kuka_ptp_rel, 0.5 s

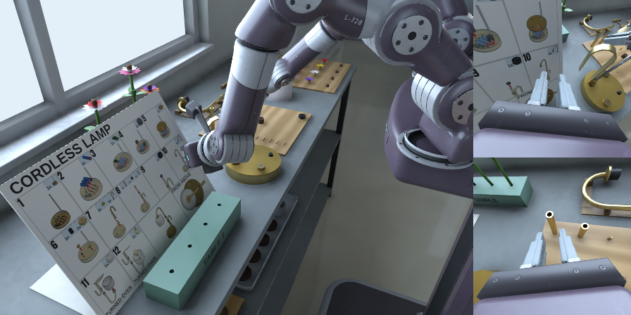R joints -4 32 87 19 -57 -13 -133, 637 -104 878, 73 24 -64, 31 -95 0, 28. L joints 27 48 10 109 110 51 15, 540 247 954, 68 -48 -55, -57 -82 1, 20. Torso joints 749. Base. Camera 139 864 1421, 36 -76 -55, -90 -43 0

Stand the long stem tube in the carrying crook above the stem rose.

R: PTP_REL {A1 -0.77, A2 5.71, A3 -3.73, A4 -1.72, A5 5.76, A6 0.83, A7 -4.38}
L: PTP_REL {A1 0.04, A2 0.38, A3 -0.78, A4 0.52, A5 0.06, A6 0.07, A7 -0.15}
